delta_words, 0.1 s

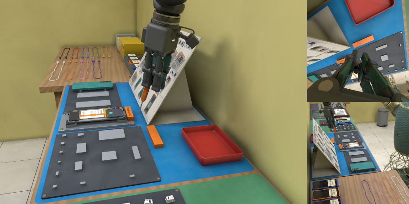R 5 200 606, -16 98 9, -47 1 -88, 13. Camera 359, 1 39 92, 100 -2 0

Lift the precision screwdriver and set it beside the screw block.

R right 28 down 1 near 25 tipaway 4 cw 22 tipleft 5 close 4
